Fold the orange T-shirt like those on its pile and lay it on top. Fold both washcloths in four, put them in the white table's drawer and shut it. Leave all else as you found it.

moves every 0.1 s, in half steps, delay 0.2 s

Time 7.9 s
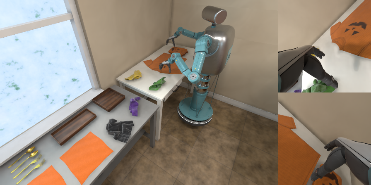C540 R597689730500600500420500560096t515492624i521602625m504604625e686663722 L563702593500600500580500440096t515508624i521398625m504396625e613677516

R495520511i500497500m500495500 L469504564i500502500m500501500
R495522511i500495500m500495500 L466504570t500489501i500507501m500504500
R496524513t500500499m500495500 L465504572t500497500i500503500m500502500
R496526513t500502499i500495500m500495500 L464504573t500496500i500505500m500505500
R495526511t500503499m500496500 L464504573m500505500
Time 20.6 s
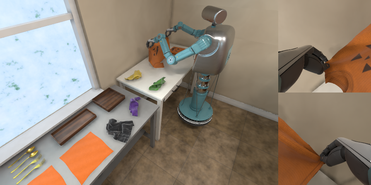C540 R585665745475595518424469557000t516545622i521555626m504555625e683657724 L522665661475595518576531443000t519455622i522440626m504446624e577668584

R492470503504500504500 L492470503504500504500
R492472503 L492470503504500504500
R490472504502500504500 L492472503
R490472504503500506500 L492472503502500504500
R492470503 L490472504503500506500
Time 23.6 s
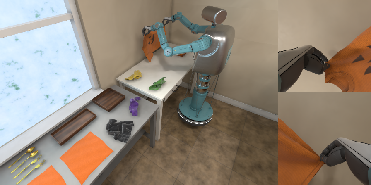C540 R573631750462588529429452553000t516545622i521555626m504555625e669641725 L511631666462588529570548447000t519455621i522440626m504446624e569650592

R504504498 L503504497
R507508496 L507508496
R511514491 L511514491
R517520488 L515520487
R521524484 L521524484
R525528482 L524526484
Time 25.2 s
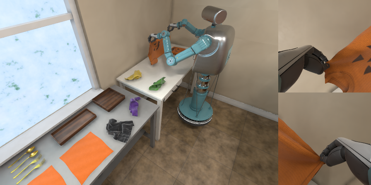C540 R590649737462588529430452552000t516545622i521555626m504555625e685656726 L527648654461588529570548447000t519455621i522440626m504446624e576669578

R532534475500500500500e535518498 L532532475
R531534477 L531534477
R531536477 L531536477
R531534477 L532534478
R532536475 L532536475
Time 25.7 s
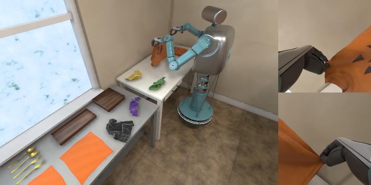C540 R599658731462588529430452552000t516545622i521555626m504555625e695661725 L536657647461588529570548447000t519455621i522440626m504445624e581677569

R532536478 L531538477
R532538478 L531538477
R531538477 L532536478
R531538477 L531536477
R529536478 L531538477
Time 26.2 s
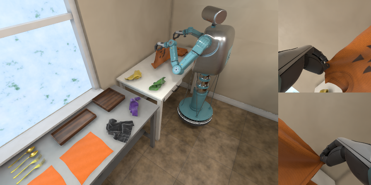C540 R607667724462588529430452552000t516545622i521555626m504555625e705666723 L545667641462588529570548447000t519455621i522440626m504446624e589683560

R529536478 L529538478
R529538478e537506491 L529538478
R529538478e537504491 L528536480
R529536478 L528536480
R528536480 L528536480
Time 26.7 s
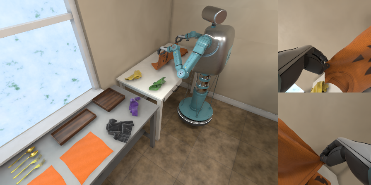C540 R615677718462588529430452552000t516545622i521555626m504555625e715669720 L553677635461588529570548447000t519455621i522440626m504446624e599688549

R528534480 L528534480
R528534480 L528534480
R528536480 L529536478
R528536480 L529536478
R528536480 L526536478
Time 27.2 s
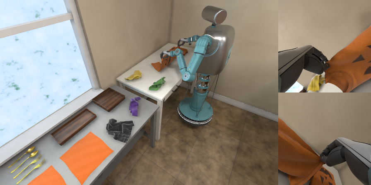C540 R623687713462588529430452552000t516545622i521555626m504555625e724671716 L560687629462588529570548447000t519455621i522440626m504446624e609689539

R528534480 L525536480e534492464
R528534480 L526534481
R526534481 L526534481
R525534482e522498491 L526534481
R522532482 L524532481
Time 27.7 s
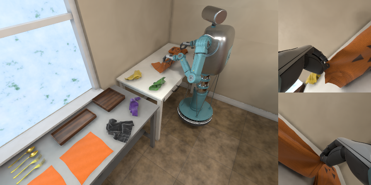C540 R630696707462588529430452552000t516545622i521555626m504555625e732672712 L567696624461588529570548447000t519455621i522440626m504446624e620688530

R521532484 L521532484
R521530484 L519530485
R521528487 L519528485
R520526488 L519526485
R518528487 L518528487
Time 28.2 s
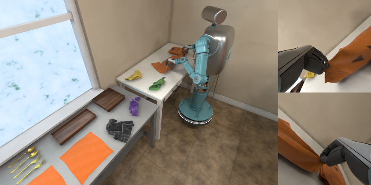C540 R636705702462588529430452552000t516545622i521555626m504555625e738672709 L573705619461588529570548447000t519455621i522440626m504446624e630686523

R517530485 L515528487
R517528485 L517528485
R518528487 L518530487
R517528488 L517530488
R517528488 L517526488
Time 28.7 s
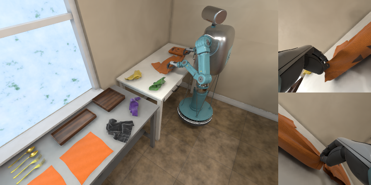C540 R641712699462588529430452553000t516545622i521555626m504555625e742673705 L578712615462588529570548447000t519455621i522440626m504446624e639683520

R517528488 L517526488
R514526488 L515526490e521492495
R512524490 L512524490
R511520491 L512522490
R513520493 L511520491
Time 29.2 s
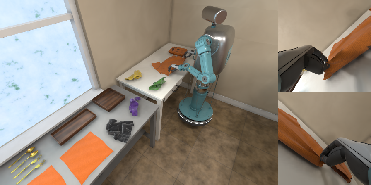C540 R645720696462588529430452552000t516545622i521555626m504555625e745673702 L583719612462588529570548447000t519455621i522440626m504446624e646681519

R511516494e501500499 L510516493
R508512494 L507514496
R504510496 L506510497
R503506497 L503506497
hold
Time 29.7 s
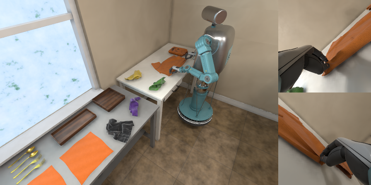C540 R648724694462588529430452552000t516545622i521555626m504555625e746673700 L585724610462588529570548447000t519455621i522440626m504446624e651680519

hold
L500500500
hold
Rt505532481 Lt501472484i497526488m500510495
R500502500t503523488i498480490m500490495 Lt500479489i498521491m500507496
R500504500t501506497i499493496m500497498 L500502500t499482492i498519493m501506498
R500504500t500492502i499502500m500503501 L500504500t498488495i497515494m501504498
R500504500t500490503i499502500 L500504500t496501500i497507498m500499500
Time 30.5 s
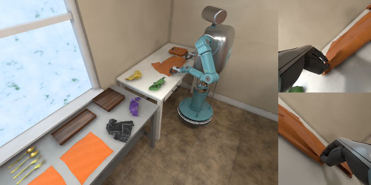C540 R648725694462588529430452552000t516545622i522555626m504555625e746673700 L585724610462588529570548447000t519455622i523440626m503446624e652680519

Rt499486503i500507501m500507501 Lt496511502i498500499m500494501
Rt499491501i500506500m500505500 Lt496512502m500494501
Rt500496500m500503500 Lt497511502i500497500m500495501
Ri500501500 Lt499505501m500498500
Rt500501500 Lt500501500i500499500
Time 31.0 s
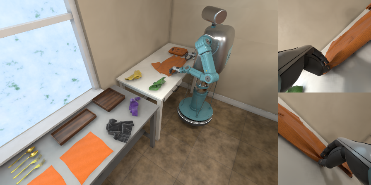C540 R648725693462588529430452553013t515533625i521560625m504561626e746674700 L585725610462588529570548447008t516464624i521441625m504441625e653680519

Rt500498500i500502500m500502500 Lt500502500i500498500m500498500
Li500498500
Ri500502500 Lm500498500
hold
Rt500498500i500502500m500502500 Lt500502500i500497500m500497500
Rt500497500i500503500m500503500 Lt500503500m500497500
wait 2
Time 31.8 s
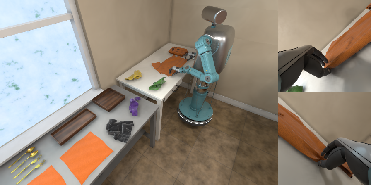C540 R648725693462588529430452553019t515530625i521564625m504564626e746674700 L585725610462588529570548447020t515471624i521436625m504436625e653680519

Rt500498500i500502500m500502500 Lt500502500i500498500m500498500
Rt500497500i500503500m500503500 Lt500503500i500497500m500497500
hold
hold
hold
hold
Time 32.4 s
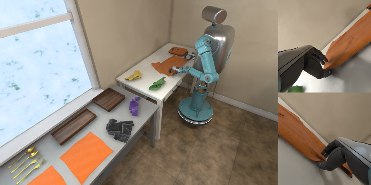C540 R648725694462588529430452553029t515525625i521569625m504569626e746674700 L585725610462588529570548447029t515475624i521431625m504431625e653680519

Rt501497500i500502500m500501500 Lt501501500i500498500m500499500
R501498499 L501498499
R506494497t501496500m500501500 L504494496t500502500i500498500m500498500
R510488493499500499500t500497500i500501500m500502500 L510488493499500499500t500502500m500498500
R511482491497500497500i500502500m500502500 L511482491497500497500t500503500i500498500m500497500
R511478491497500497500i500502500m500503500 L513478493497500497500
R511476491497500497500t500499500i500502500 L513476493498500496500t500503500i500498500m500498500
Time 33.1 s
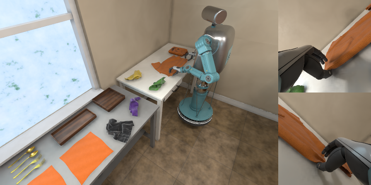C540 R649723692462588528429453553035t515521625i521571625m504571626e747673700 L587723609462588528570547447034t515477624i521429625m504428625e653679518

R510476493498500496500t500498500i500502500m500502500 L510476493498500496500i500498500
R507476496498500496500i500502500m500502500 L506476494497500497500t500502500i500498500m500499500
R501476501496500496500 L500476500496500496500m500499500
R497476506494502494500t500498500i500501500 L497476506496500493500t500501500i500499500m500499500
R493474507496500493500t500499500 L495474509496500493500
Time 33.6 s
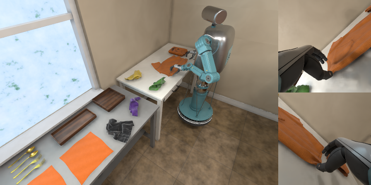C540 R652717691465590526428457554040t515520624i521574625m504574626e749670701 L589717607465590526572544446040t515481624i521426625m504426625e651676514

R493480507497500494500 L493480507496500496500
R496490504 L497492506497500497500
R499498501
L500500500
hold
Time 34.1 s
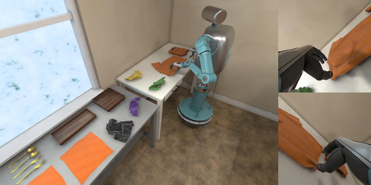C540 R651713692469592523426461555041t515519624i521575625m504575626e748669704 L588713609469592523574538445041t515481624i521425625m504425625e645678514

Rt500499500i500501500m500501500 L499500501t500501500i500499500m500499500
R496500504499500499500 L497498509499500499500
R488498510497500497500t500498500i500502500m500502500 L493498519497500497500t500502500i500498500m500498500
R479498519496500493500 L485498533497500494500e464530532
R472498526494500492500t500498500i500502500m500502500 L481498546496500493500t500502500i500498500m500498500e453540549
R465498531494500492500t500498500 L476496554493500490500e451548566
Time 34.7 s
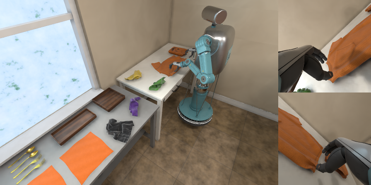C540 R649712693471593522426463556044t515517624i521576625m504576626e746669705 L587712611470593522574537444044t515482624i521424625m504424626e643680516

R464498532493500490500t500498500i500502500m500502500 L473496557493500490500t500503500i500498500m500498500e451546575
R464496532493500490500t500498500 L472496553493500490500e451536572
R465494531493498490500 L469494547494500489500e454528569
R468492528493500493500 L466492542496502490500
R471492528493500493500e468496522 L461492538494502492500
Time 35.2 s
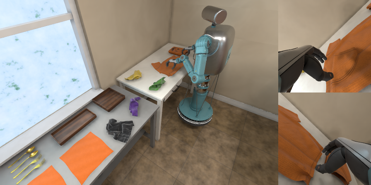C540 R641712701479596516423474558049t515515624i521579625m504579626e738671710 L581712625478596516577527442049t515486624i521421625m504421626e630691533

R471490528494500492500e465496522 L458490538494500492500
R470488529494500492500 L457486539494500492500
R467486529494500492500 L456484541494500492500
R467484529494500492500 L453484541494500492500
R467482529494500492500 L452484542494500492500
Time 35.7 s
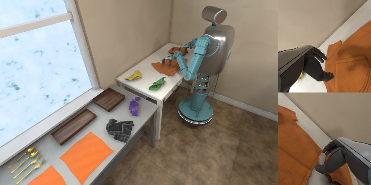C540 R633709709487599510421483559050t515514624i521579625m504579626e729670715 L570709636487599510579517440050t514486624i521421625m504421626e617695550

R468482528494500492500 L454482542494500492500
R470482526494500492500 L456482541494500492500
R472484526494500492500 L458482538496500493500
R474484522494500494500 L461484532494500494500
R478484520494500494500 L465484531496500496500e457474534
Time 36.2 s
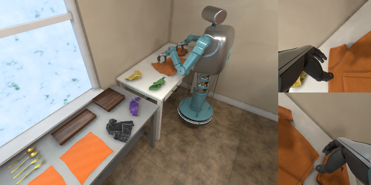C540 R624705716495600504420493560050t515514624i521579625m504579626e718670719 L558704647495600504580507440050t514486624i521421625m504421626e605692568

R481488517497500494500 L470486526497500494500e452470521
R483490515498500496500 L475490520498500496500e464476518
R488494510497500497500 L483494515499500499500e482486516
R493494507 L490496510499500499500
hold
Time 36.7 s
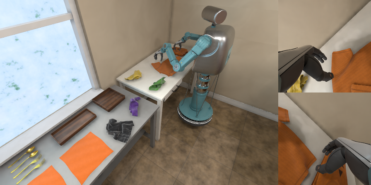C540 R619701721500600500420500560050t515514624i521579625m504579626e710669721 L550701653499600501580501440050t514486624i521421625m504421626e594686577

hold
L500500500
hold
Rt500501500i500499500m500499499 L499500501t501499500i500501500m500501500
R496504502 L497504506
R492510503 L493508513t500498500i500502500m500502500
R487516505t501505500i500497500m500498500 L485516524t500495500i500502500e488488510
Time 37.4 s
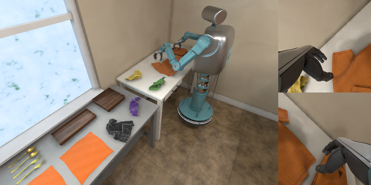C540 R619701721500600500420500560049t515515624i521579625m504579626e709668721 L549701655500600500580500440050t515486624i521421625m504421626e593684579

R485522507t500502500i500498500 L480522533t500498500m500502500e478480512
R480528509t500507499i500496499 L473528540t500496500i500503500m500502500e476478519
R476532510t500501500i500499500m500498500 L471532547t501491499i499507499m500504499e475474523
R475534512t500504500i500497500 L472534550t500498500i500501500m500501500e477472530
R476536510t500499500i500499500 L471536547t500494499i500504499m500503499e478470532
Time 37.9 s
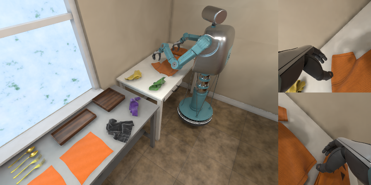C540 R615706723500600500420500560042t515519624i521576625m504576625e706670720 L545705662500600500580500440043t515482624i521424625m504424626e589681582

R480538509t500503500i500498500 L473536543t499503500i500498500m501500500e487474534
R482536508t500499500m500498500 L474534539t500502500e498478537
R486534506t500503500i500498500m500499500 L482532530i500499501m500501501
R490530504t500499500i500500501m500499500 L486530520
R494528503i500501500m500499500 L490528510
